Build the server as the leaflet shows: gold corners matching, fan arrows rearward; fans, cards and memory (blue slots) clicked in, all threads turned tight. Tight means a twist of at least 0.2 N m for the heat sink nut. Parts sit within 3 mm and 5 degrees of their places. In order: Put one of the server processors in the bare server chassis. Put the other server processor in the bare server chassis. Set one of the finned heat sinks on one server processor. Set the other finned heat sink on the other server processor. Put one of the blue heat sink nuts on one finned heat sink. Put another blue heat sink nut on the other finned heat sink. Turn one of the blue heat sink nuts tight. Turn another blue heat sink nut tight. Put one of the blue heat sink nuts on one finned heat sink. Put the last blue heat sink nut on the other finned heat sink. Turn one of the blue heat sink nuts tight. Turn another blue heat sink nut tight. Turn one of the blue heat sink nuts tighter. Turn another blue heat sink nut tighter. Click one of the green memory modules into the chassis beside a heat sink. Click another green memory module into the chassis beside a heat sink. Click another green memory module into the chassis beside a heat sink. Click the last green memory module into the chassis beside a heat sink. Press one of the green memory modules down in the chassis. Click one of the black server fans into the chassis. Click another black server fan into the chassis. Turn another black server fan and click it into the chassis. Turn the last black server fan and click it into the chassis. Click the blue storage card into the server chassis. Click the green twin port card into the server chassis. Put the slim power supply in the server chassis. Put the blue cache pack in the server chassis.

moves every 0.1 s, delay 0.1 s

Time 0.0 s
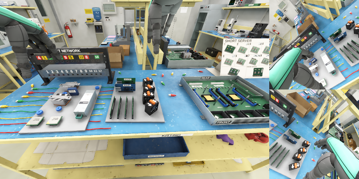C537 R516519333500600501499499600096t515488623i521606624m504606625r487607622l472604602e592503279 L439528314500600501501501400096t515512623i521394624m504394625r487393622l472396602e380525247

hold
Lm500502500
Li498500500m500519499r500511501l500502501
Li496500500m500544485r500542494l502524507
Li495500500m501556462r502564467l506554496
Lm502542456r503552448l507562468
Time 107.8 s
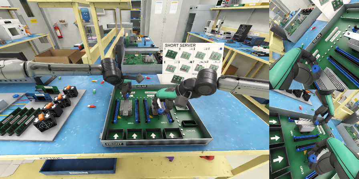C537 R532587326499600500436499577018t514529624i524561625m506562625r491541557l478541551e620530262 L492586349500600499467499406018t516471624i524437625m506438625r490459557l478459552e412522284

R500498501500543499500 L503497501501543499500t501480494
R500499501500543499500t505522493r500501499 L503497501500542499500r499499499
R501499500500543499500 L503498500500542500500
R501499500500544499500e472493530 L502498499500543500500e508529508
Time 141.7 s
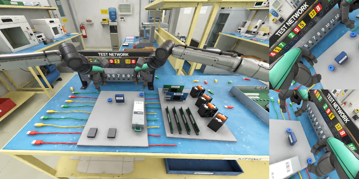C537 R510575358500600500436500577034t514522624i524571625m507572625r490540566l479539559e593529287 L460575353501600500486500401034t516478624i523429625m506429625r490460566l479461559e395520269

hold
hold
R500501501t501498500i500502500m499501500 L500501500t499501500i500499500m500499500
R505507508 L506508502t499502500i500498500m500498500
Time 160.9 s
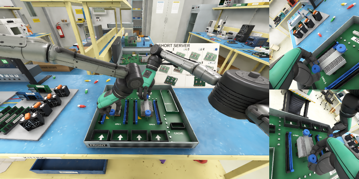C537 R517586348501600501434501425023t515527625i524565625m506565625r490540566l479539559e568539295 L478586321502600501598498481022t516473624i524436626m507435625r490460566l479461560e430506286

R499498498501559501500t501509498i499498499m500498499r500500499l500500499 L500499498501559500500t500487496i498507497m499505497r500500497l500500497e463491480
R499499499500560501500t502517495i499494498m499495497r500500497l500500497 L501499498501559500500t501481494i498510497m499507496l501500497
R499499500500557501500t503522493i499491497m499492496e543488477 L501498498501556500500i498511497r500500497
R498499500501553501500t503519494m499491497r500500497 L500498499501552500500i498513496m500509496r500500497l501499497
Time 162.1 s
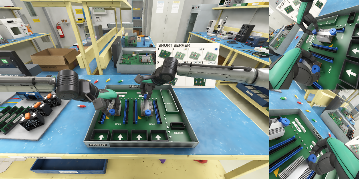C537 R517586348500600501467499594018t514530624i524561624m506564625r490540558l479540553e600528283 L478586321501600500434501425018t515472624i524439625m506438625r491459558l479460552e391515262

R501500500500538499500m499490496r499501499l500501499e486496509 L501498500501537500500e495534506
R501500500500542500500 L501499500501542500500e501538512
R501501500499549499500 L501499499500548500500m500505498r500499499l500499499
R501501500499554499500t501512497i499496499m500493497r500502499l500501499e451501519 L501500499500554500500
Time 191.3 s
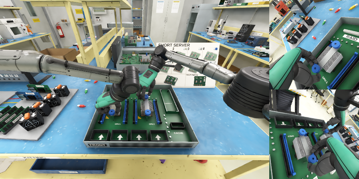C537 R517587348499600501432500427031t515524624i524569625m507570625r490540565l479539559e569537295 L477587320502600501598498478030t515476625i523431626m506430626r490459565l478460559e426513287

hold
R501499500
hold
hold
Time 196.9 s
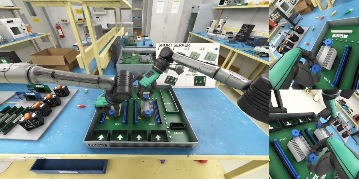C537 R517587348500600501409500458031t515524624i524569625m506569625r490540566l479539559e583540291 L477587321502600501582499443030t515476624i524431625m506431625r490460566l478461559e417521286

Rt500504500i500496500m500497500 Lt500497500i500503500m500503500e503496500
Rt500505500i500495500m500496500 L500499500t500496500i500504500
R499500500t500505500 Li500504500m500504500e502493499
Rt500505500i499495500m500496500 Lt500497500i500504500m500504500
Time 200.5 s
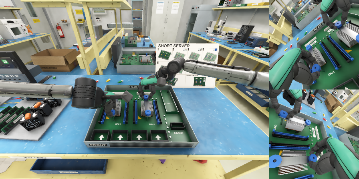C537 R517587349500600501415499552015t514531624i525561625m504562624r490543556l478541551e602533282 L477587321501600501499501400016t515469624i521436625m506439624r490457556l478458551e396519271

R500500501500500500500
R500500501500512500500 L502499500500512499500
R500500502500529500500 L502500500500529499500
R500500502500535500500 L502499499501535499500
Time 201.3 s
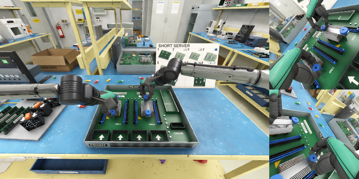C537 R517587348500600501440499580015t514531624i526560624m505562624r490543556l478541551e602529281 L477587321502600501462502408015t520469624i523435626m506441624r490457556l478458551e390522264

R500499502501503500500 L504499499500504500500t499465483
R501500502501514500500e499500501 L504500499500515500500e498498496
R501500502501521500500 L503500499500521500500
R501499502500515499500 L503499499500515499500
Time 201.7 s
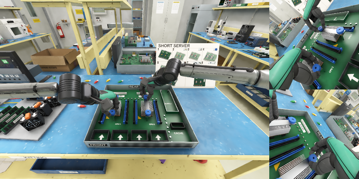C537 R517587348499600501450499587015t513531624i526560624m505562624r490543556l478541551e602529281 L477587321501600501451502413016t516469624i525436625m506440624r490457556l478458551e389522263

hold
L503499498499502500500
hold
Rt508538482i494482492
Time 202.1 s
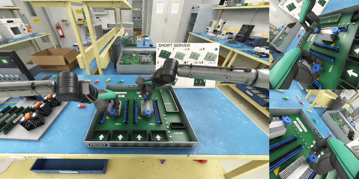C537 R517587348500600501458499591015t513531624i526559624m505562624r490543556l478541551e601528282 L477587321501600501443501418016t517469624i525436626m506440624r490457556l478458551e389522262

R501499502501504500500 L503499498500504499500
R501500502501514500500 L503500498500515499500
R502500502500521500500 L503500498500521500500
R502499502500515499500 L503499498500515500500
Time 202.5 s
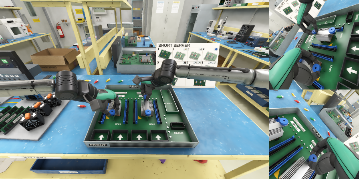C537 R517587348500600501469499595016t515530624i522562625m504562624r490543556l478541551e600528282 L477587321501600501434501425016t517469624i525436626m506440624r490457556l478458551e388522261

R502499502501506499500
Lt501465483i495524490m500510496
hold
R502500501500504500500 L503500498500505500500
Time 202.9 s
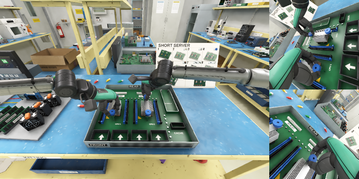C537 R517587348500600501478499597017t515530624i521562625m504562624r490543556l478541551e598528284 L477587321501600501428501431016t517469624i522436626m506440624r490457556l478458551e388523261

R502500501500514500500t505538482i499480492m501483492e491495505 L502500498500515500500
R502500501500521499500 L503499498500521499500
R502500501500515499500 L503499498500515499500
Lt498465483m500509496
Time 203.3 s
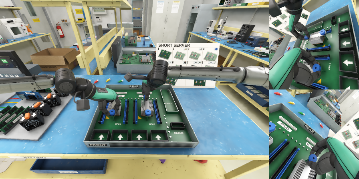C537 R517587348500600501497499600016t514531624i524561625m505562624r490543556l478541551e596527285 L477586321502600501416502446016t518469624i520436626m506441624r490457556l478458551e388524261

hold
hold
R502500501500512499500 L503500497499513500500
R502500501500522499500 L503500497500523500500t496465483e503503506
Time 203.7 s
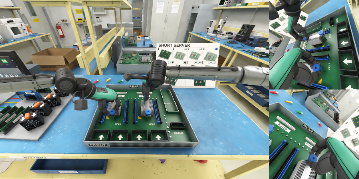C537 R517587348500600501500499600016t514531624i524560625m505562624r490543556l478541551e595527286 L477586321501600501414502448016t519469624i520435626m506441624r490457556l478458551e388524261

R502500501501518500500 L503500497500519500500
hold
Lt495465483i500525489m500508496
hold
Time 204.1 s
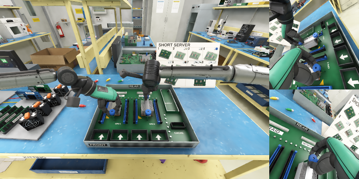C538 R517586348500600502519499598016t513531624i524560625m505562624r490543556l478541551e591526288 L478586321501600502406502467016t519469624i520435626m506441624r490457556l478458551e389525263

R502500501500502499500 L502500497499503500500
R502500501500512499500 L503500497499513500500
R502500501500521500500i496481491e483497507 L503500498500521500500t496466483i496523490m500509496
R502500501500517500500 L503500498500517500500
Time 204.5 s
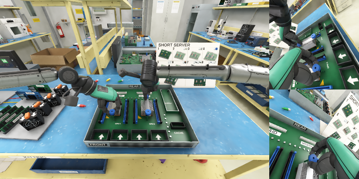C537 R517587348500600502530498595016t513531624i525560625m505562625r490543556l478541551e589527289 L478586321501600501403502477015t517469624i525437625m505440624r490457556l478458551e389526264

L503500498499509500500
hold
hold
R502500501500512499500t510538482i495481492m500482491 L503500497500513500500t493465483m501509496
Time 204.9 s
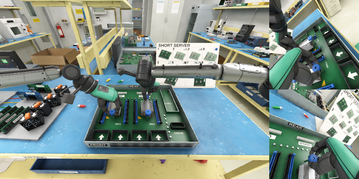C537 R517587348500600502540499592015t512531624i525559624m505563625r490543556l478541551e585526290 L478586321502600501401502487015t518469623i526437625m505441624r490457556l478458551e391527266

R503499501500521500500 L503500497500523500500
R502500501500517500500 L503500497499519500500
hold
R502499500500502500500
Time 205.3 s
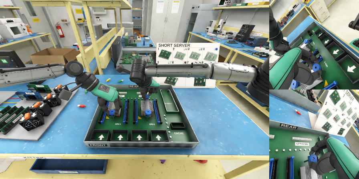C537 R517587348500600501557499582016t512530624i525559625m506563625r490543556l478541551e581527291 L478586321502600501400502506014t521469624i526437625m505442624r490457556l478458551e393529268

Lt489465482i494523490m501507497
R502500501500502499500 L503500496500505500500t495473489i495518494m501505498
R502500501500511499500 L502500496500514500500t496490497i499506498m500502499
R502499501500520500500t511538481i495481491m499483491 L502500496500523500500t500501500i502500500m500499500e512501513
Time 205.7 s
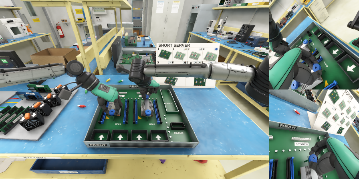C537 R517587348500600501560499580016t512530624i525559625m506562625r490543556l478541551e580527292 L478586321502600502400502509015t523469623i524436625m504442624r490457556l478458551e393529269

R502499500500517500500 L502500495499519501500t498502500i502500500m500498500
Lt497502500i501500499m501496500
L501500496t499501500i500498500m500497500
Lt499504500i500494500m500493500r500501501l500501501
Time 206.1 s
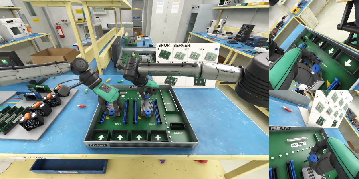C537 R516587348500600501573499568016t514531624i525560625m505562624r490543556l478541551e575528293 L478586321501600501404501529021t521472624i526435625m504439624r490457556l478458551e396529273

Lt496506500i499494500m501490500r500500503l500502504
Lt494506500i498496500m502490500r500501504l500501503
R502499501500503500500 L501500499500502500500t495503500m502495500r500502507l501501505
R502500501500513500500 L500500499500513500500t497500500l501501504
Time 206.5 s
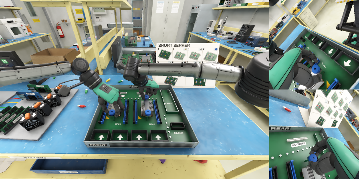C537 R516587348500600501573499568016t514531624i525560625m505562624r490543556l478541551e575528293 L478587320501600501404501529035t517478624i525429625m506428624r490458559l478460554e396529273

R502500501500522500500e482502504 L500500499500522500500i499500500m500501501r500500503l501501504
R502500501499518500500 L501499501500518500500r500500502
L501500501r500500502l500500502
R502499500 L501499500
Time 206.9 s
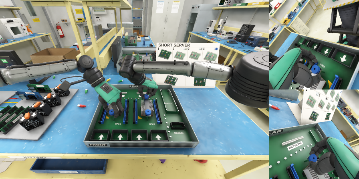C537 R517587348500600501587500550016t514531624i525560625m505562624r490543556l478541551e570528294 L478586320502600501413501550034t515478624i524428625m506429625r490459564l479461559e400530276

Lr500501501
R502500500500499499500t507530488i496485494m501486494 L500499499500498500500r500501501
R502499499500489499500t502511497i498495498m501495498 L500499499500488500500
R502499499500476500500t500499500i500501500m500501500 L501498499500476500500e485494485
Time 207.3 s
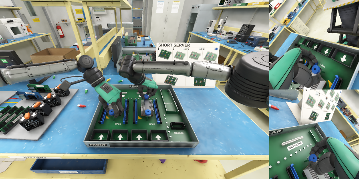C537 R517587348500600501586499552016t514530624i524560625m505562624r490543556l478541551e569529294 L478586320501600501412501548034t515478624i524428625m506429625r490460566l478461560e400530276

R502499499500461500500t499499500m499501500 L501498500500461500500
R501499499500450500500t498499500i500501500m499502500 L502497500499451500500
R501500499500449500500t498499499i500502500m500502500e544497484 L501499500499450499500e480486475
R500499500500452500500t499496499i500505500m500506500r500499501l500499501 L501498501500453499500
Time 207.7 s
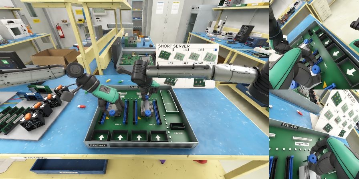C537 R517587349500600501544499590022t515527625i525563625m504564624r490543556l478541551e582527292 L478587321501600500400501492034t515478624i524428625m506429625r490460566l478461560e392529269

R500499500500455500500t500495500i500507500m501505501r500499502l501498503 L500498501500457499500e493479484
R500498501500457500500t501497500i499506500r500498506l500498505 L500498500499459499500
R500498501500459501500i499503500m501501500r500499504 L500499499499460500500e498493496
R499499500500458501500t501501500r500497504l500500502e521505487 L500500499499460500500
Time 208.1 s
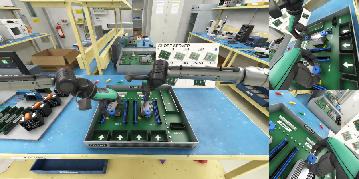C537 R517587349501600501484499599032t514523624i524570625m505569625r490541560l478539554e595527285 L478586321501600500423501436034t515478624i524428625m506429625r490460566l478461560e389520262

R499499500500456501500i500499500r500498503l500501503 L499500500499457500500
R499498501500454500500r500499503 L499499501500455500500
R499499500500454501500r500500502 L500501499500454500500
R499499499500454501500l501500501 L501501499499454500500e529489528
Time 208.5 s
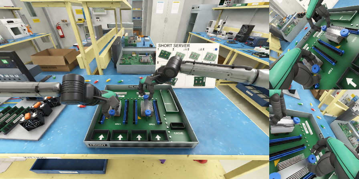C537 R517587349501600501430501571031t515524624i524569625m506569625r490539564l478540558e602530282 L478586321502600501474501404034t515478624i524428625m506429625r490460566l478461560e391519265

R500499499500451501500r500501501e489525509 L501501499499451500500
R500500499500447501500r500501501 L500500500499447501500
R501500500500444501500r500501501l500499501 L500501500498444501500e548494533
R502501501501443501500r500500501 L500501500498443501500
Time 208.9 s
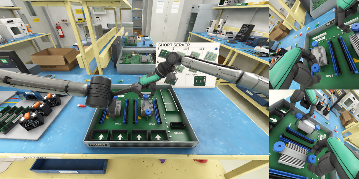C537 R516586348501600501400501508031t515524624i524569625m506569625r490540565l479540558e597538285 L478586320503600501543500410034t515478624i524428625m506429625r490460566l478461560e405514277

R501501501501454501500r500500501 L500501500498455501500
R500500500500476500500 L500500499499476501500
hold
hold
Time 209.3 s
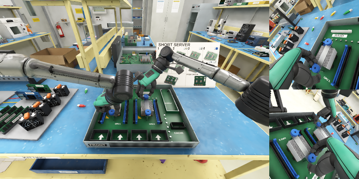C538 R517586348500600501409500458031t515524624i524569625m506569625r490540566l478539559e583541291 L478586320502600501582499443034t515478624i524428625m506429625r490460566l478461560e418515285

hold
hold
hold
R500501501 L500501500
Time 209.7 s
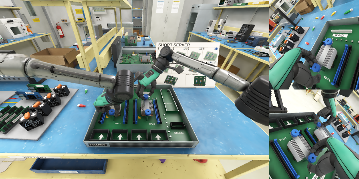C538 R517586348500600501409500458031t515524624i524569625m506569625r490540566l478539559e582541291 L478586320501600501582499443034t515478624i524428625m506429625r490460566l478461560e419515285

hold
hold
hold
R499499499t500504500i500496500m501496500 L499500502
R499499498 L498499503
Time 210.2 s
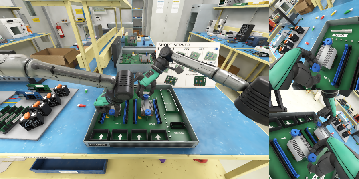C538 R517587348500600501409501458031t515524624i524569625m506569625r490540566l478539559e582541292 L478586320501600501582499443034t515478624i524428625m506429625r490460566l478461560e419515285

R500499498t500504500i500496500
Rt500504500i500496500m500496500 L500499500
Rt500499500i500496500m500496500
R499499499500503500500i500496500 L501500499500503500500
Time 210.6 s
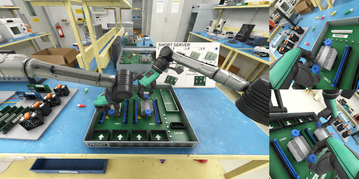C538 R517587348500600501409501458022t515527624i524564625m507564625r490540566l478539559e583541291 L477586321501600501582499443034t515478624i524428625m506429625r490460566l478461560e418515285

R500500500500521500500t501508498i499497499e521498491 L500500499500521500500e486496492
R501500500500538500500t503525492i498492497m499492496r500501498l500500498 L500500500501537500500
R501499499500530500500t505537485i497485494m499486493r500500497l501500497 L500499499501530500500
R499500498500513501500t507538483i497482493m499482491 L500499498500513500500
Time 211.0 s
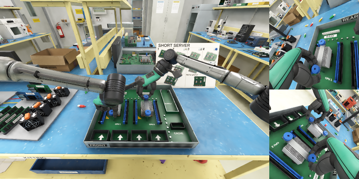C537 R517587348501600501400501491019t512529623i524563625m506564625r490540565l478539558e590541288 L477587321501600501559500419034t515478624i524428625m506429625r490460566l478461560e413515282

R499499500i497482493m499480490r500500497l501501497
Rt508537483m498480490r500500497
R499499500500502500500l500501498 L500500500500502500500
R499499501500512500500r500500497l500500498 L500500500501512500500
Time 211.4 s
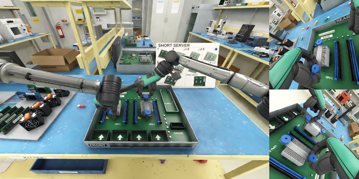C537 R517587348500600501400500495017t514530624i523561625m505563625r490540561l479540555e593541287 L477587321501600500554500416034t515478624i524428625m506429625r490460566l478461560e410515281

R499499501500520500500 L500500500501520500500e484499489
R499499501501516500500t507537482i498482493m503484492r500501497l500501498 L499500500500516499500
L499499500
R499499501500502500500 L500500501500501500500
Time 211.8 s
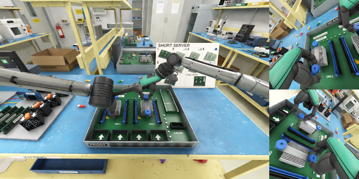C537 R517587349500600501401500515016t513531624i524561625m504561624r491541558l479540553e597540285 L477587321502600501536500407034t515478624i524428625m506429625r490460566l478461560e406515278

Rr499501498l500501499
hold
L499499499
hold
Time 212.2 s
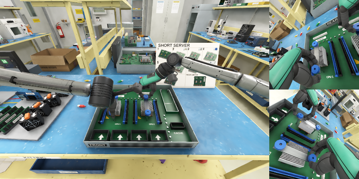C537 R517587348500600501401500516016t513531624i525561625m506562624r490542556l478542551e597540285 L478587321501600501536500407034t515478624i524428625m506429625r490460566l478461560e406515278

R499500500500506500500r500502499e504495497 L499500499500506500500
R499500500500517500500 L500500499500517500500
R499499500500520500500 L499499499500520500500
R499499500500512500500 L499500500500512500500
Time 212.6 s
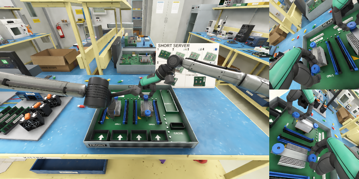C537 R517587349500600501405500530016t511531623i525560625m506562624r490543556l478542551e599539284 L478587321501600500522500402034t515478624i524428625m506429625r490460566l478461560e403515276

Rt512537483m499481491
hold
Rt514537482
Rt507520494i497491497m499490496
Rt499500500i499500500m499500500
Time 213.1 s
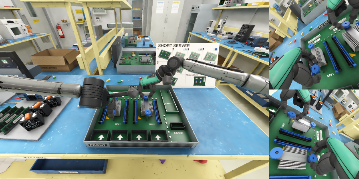C537 R517587348500600501407500536016t510531623i525560625m507562625r490543556l478542551e600538283 L477587321501600500516500401034t515478624i524428625m506429625r490460566l478461560e401516274

Rt499499500i500501500m500501500
Rt500499500i500502500m500502500
Rt501499500i500502500m500502500
R500500500t501499500i500502500m500503500
Rt503493500i499508500m500508500r500498504l500498502
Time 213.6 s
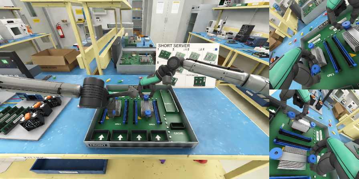C537 R517587349500600501407500536021t509527624i525563625m507565625r490543556l478542551e600538283 L478587321501600500516500401034t515478624i524428625m506429625r490460566l478461560e401516274

Rt505493500i499509500m500506500l500499503
Rt505495500i499506500r500498507l501498506
Rt503499500r500500504
Rt501501500r500500504l500500503
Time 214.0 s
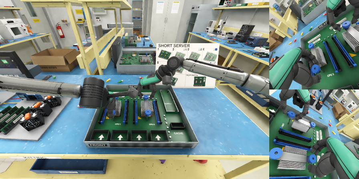C537 R517587349500600501407500536035t513521624i524571625m507571625r490541560l478540555e600538283 L478587321501600500516500401034t515478624i524428625m506429625r490460566l478461560e401516274

Rr500500502l500500502
R500494500r500500502l500500502 L500494500
R500484500r500500502 L500485500
R500478489 L500480510
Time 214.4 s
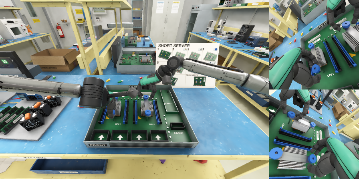C537 R517587349500600501407500536035t514522624i524571625m507571625r490541564l478540558e600538283 L478586321501600500516500401034t515478624i524428625m506429625r490460566l478461560e401516274

R500480469501501500500r500499501e517487487 L499482528e504493501
R500487452e525488480 L499489544e510496508
R500495444e526493477 L499496553e513500512
R500503450499500500500 L499502548501501500500e513504512
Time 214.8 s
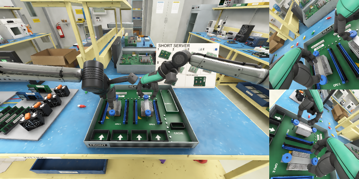C537 R517579338500600502407499537035t514522624i524571625m507571625r490540566l478539559e606533278 L477579331501600500516500401034t515478624i524428625m506429625r490460566l478461560e403514275

R500510465 L499507535
R500511480 L499508519
L499505508
hold
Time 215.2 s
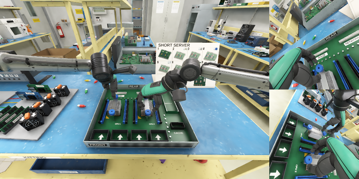C537 R517581322500600502407499537035t514522624i524571625m507571625r490540566l478539559e613533271 L477581346501600500515500401034t515478624i524428625m506429625r490460566l478461560e407515279

hold
hold
hold
hold
R500500499
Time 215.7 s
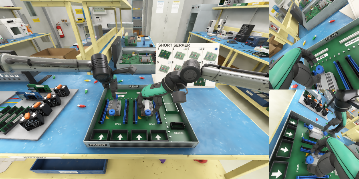C537 R517582322500600501407499537035t514522624i524571625m507571625r490540566l478539559e613534271 L477581347501600501515501401034t515478624i524428625m506429625r490460566l478461560e407516279

hold
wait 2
R500505501t501502500i499500500m500499500 L502504500t500498500m500501499
R500510502t501509499i499496500m500496499r500500499l501500499 L503509501t500493499i500503500m500504499r500500498l501500498
R500512502t501503500i500499500m500499500r500500501l501500500 L502512500t500498500i500501500m500502500r500499500l501500500
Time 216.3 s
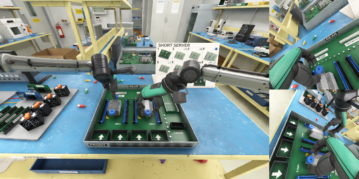C537 R517582322500600501407499537034t515522624i524571625m507571625r490540566l478539559e613534272 L477582347501600501515501401033t515477624i524428625m506429625r490460566l478461560e407516279

R500511501t501510498i500495499m500495499r500500498l500500499 L501511500t500502500m500499500r500500501
Rt500496501i500502500m500502501r500500501l500500501 Lt500504501r500500501l500500501
R500502499t500495501 L500502500m500498500
Rt499493501r500500501
